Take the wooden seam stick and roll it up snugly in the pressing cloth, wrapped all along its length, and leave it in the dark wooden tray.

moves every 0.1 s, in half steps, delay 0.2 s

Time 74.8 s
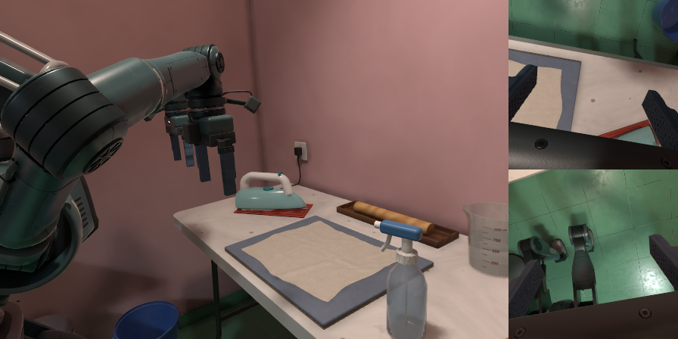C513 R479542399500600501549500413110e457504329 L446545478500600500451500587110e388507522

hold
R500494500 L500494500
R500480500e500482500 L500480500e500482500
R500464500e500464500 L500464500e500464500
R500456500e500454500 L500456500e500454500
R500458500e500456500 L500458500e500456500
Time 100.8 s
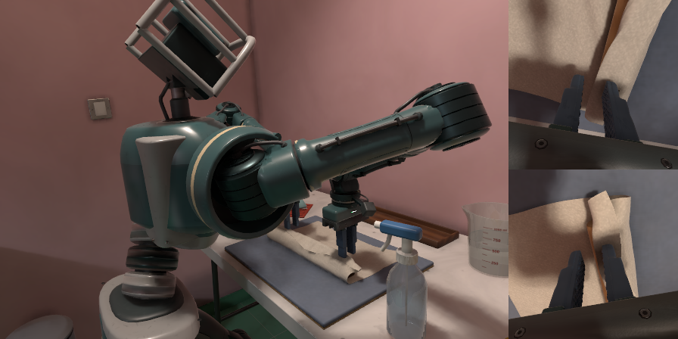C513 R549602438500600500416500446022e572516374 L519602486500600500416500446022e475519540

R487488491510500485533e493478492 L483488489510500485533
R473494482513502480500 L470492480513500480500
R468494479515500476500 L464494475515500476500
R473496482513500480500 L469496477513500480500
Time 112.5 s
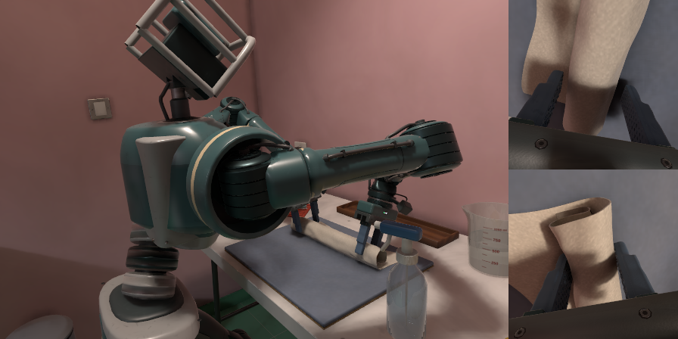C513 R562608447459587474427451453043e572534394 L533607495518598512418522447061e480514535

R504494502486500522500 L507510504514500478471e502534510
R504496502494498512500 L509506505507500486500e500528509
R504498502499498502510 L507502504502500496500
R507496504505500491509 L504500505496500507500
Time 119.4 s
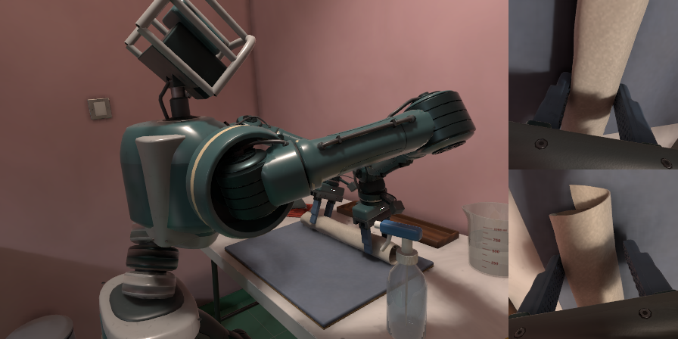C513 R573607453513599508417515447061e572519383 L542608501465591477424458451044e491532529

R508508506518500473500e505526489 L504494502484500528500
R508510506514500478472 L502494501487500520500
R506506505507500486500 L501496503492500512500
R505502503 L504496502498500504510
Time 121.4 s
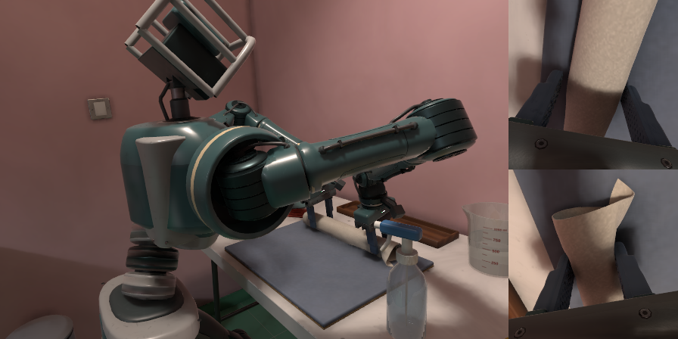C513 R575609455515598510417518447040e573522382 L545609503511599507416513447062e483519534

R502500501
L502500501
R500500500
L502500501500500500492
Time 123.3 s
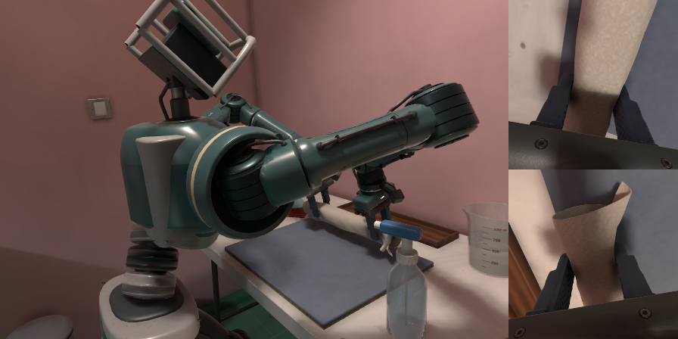C513 R576599456520597513418523448040e572516380 L545600503519597513418523448040e480513534

R545500534 L549500536
R566498547501500498500 L569500549502500496500
R580498559502500496500 L584498561
R588498565 L590498566502502496500e536526478
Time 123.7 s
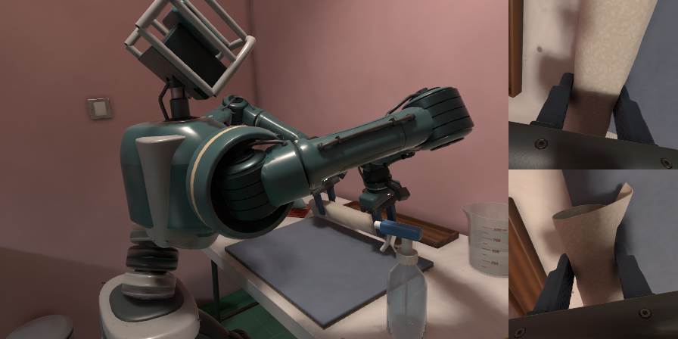C513 R583599461520597513418524449040e572518383 L553600508520597513418524448040e482515534

R590498566502500496500 L593498568503502495500
R590496566503500495500 L592496567
R584496561503500495500 L585496561503500495500
R576496557 L578496558
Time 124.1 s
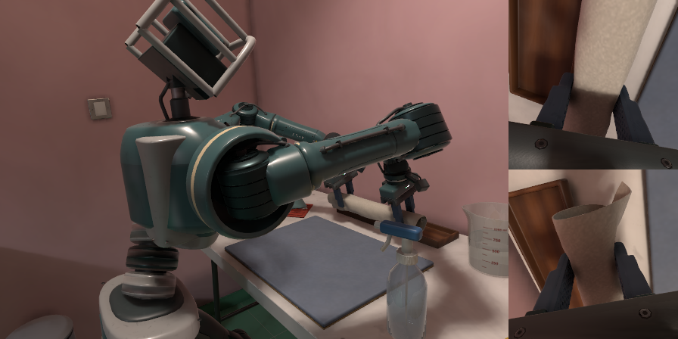C513 R604599476523596514418527450040e570526400 L574600524522597514418526450040e492524528

R561508547502500496500 L564508546502502496500
R545524534 L547524535
R524538519 L526538520
R505546507 L506546505
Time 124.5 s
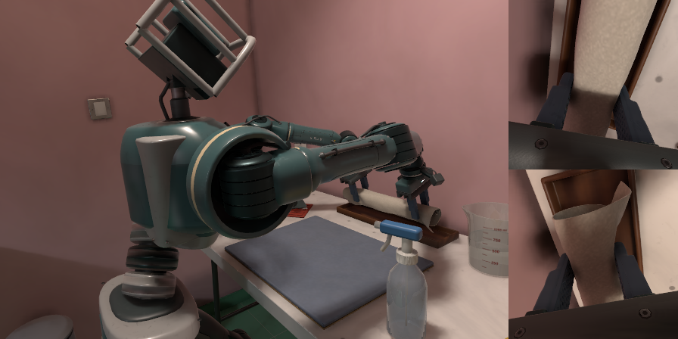C513 R616600485524596514418528451040e565533412 L587601533524596514418528451040e500532520

R496544500 L496544498
R495534497 L495534497501500498500
R496520498 L496520498
hold
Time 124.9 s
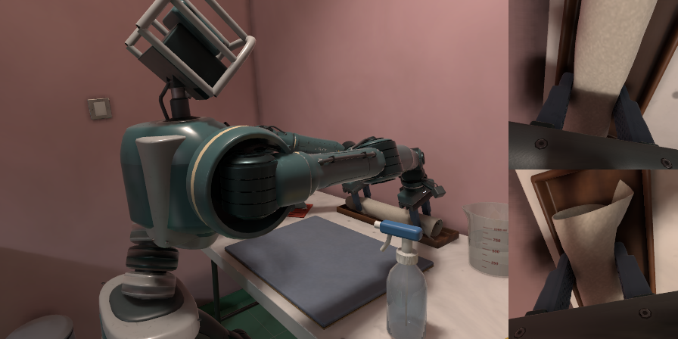C513 R618610486525596514418529451040e561542419 L589611534525596515418529451040e503541515

hold
R500504500500500500519 L500504500500500500519
L500506500
R500504500
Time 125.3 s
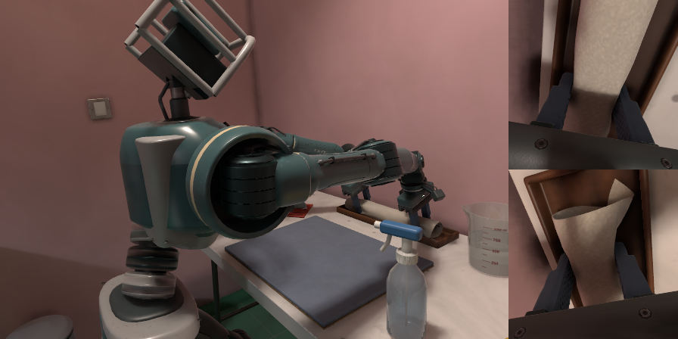C513 R618611486525596515418529451040e561542419 L588611534525596515418529451040e503541515

hold
hold
R498492499 L498490499
R495480497500500500521 L495478497500500500521
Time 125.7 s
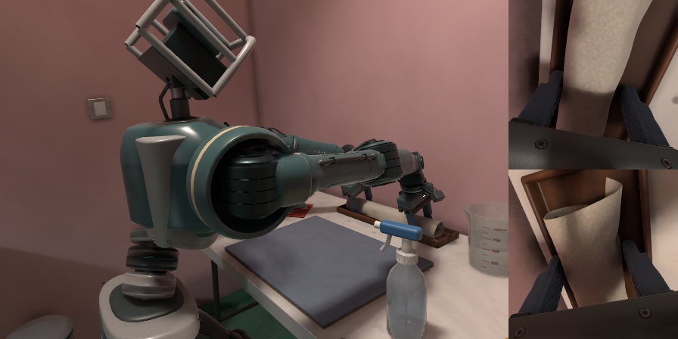C513 R617611486525596515418529451059e561543418 L588612534525596515418529451059e503541515

R492462494 L491460495
R487446491 L486446493
R483430489 L480428490
R478414486e516434463 L478412486
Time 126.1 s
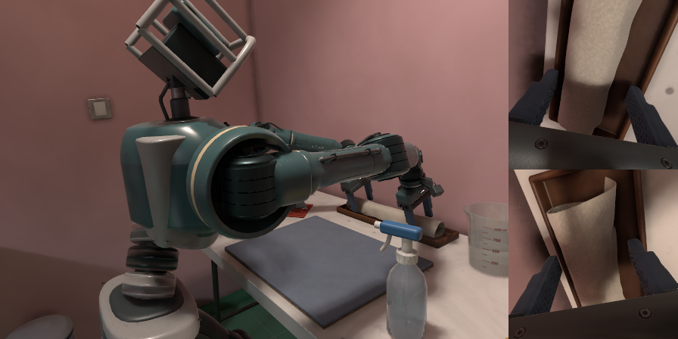C513 R616606485525596515418529451074e563539416 L587606533525596515418530451075e501537518

R476408486e510430463 L476406486
R477408484e506436467 L476408485
R481426488e501452476 L481426488
R486448493 L488450492
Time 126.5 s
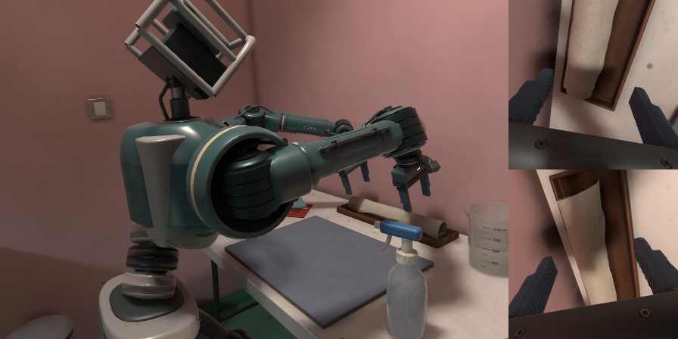C513 R611585482526596515418530451080e567522406 L582586530525595515418530451080e494521525

R493474496 L494474495
hold
R500500500
hold
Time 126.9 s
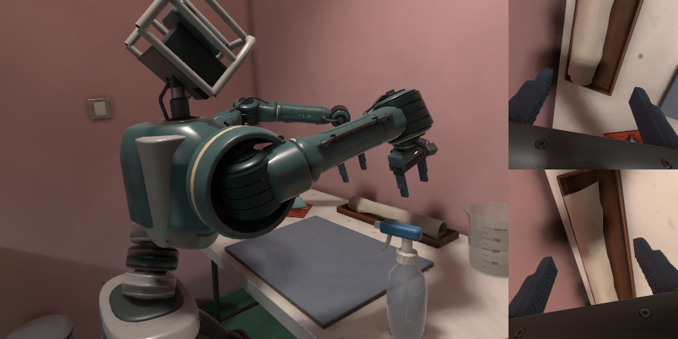C513 R609578481525596515418529451080e567518404 L580578529525596515418529451080e492517526

hold
hold
hold
hold
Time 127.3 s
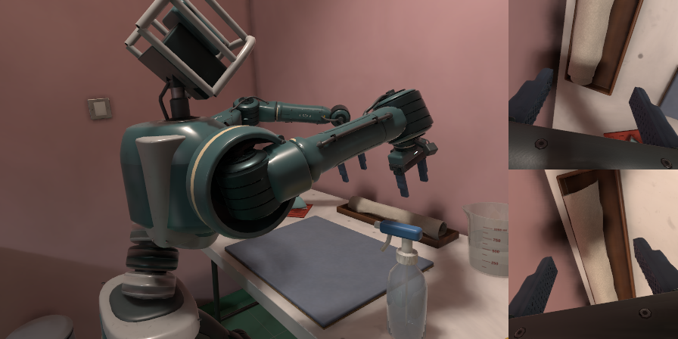C513 R609578481525596515418529451080e567518404 L580578529525596515418529451080e492517526

hold
hold
hold
hold
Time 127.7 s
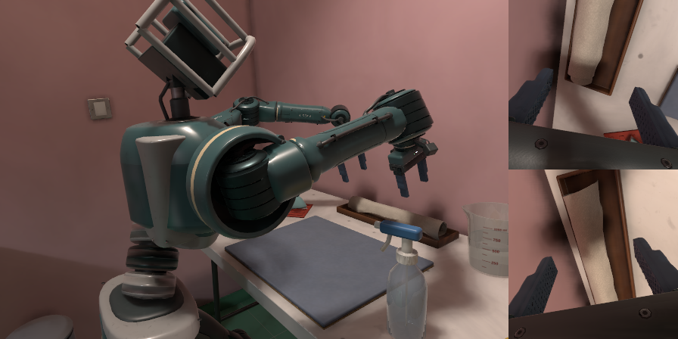C513 R609578481525596515418529451080e567518404 L580578529525596515418529451080e492517526

done
